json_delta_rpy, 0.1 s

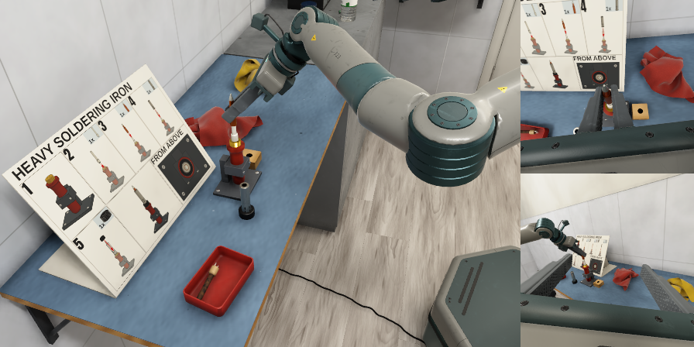R 602 -2 331, 60 80 -7, 75 -59 -29, 128. L 755 483 203, 63 23 -74, 34 -94 0, 15. Camera 225 1134 721, 45 -63 -64, -83 -55 -4

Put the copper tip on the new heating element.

{"left": {"grip": 0.09}}
